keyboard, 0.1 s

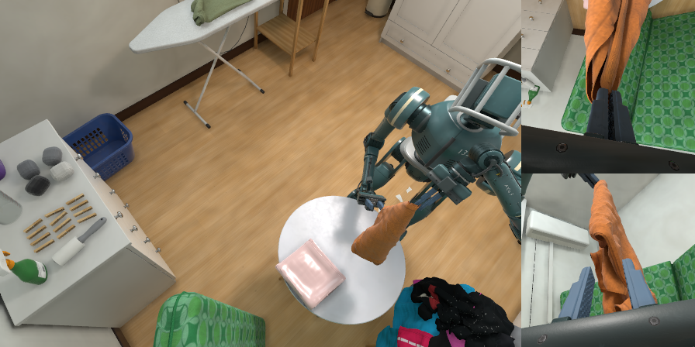R 502 1144 457, -13 -74 -66, -98 1 18, 35. L 491 818 336, -56 74 -37, 55 0 -84, 3. Base. Camera 2134, 2 88 47, 100 -2 0

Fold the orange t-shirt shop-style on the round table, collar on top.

R> d5 r7 s6 q1 l1 L> z2
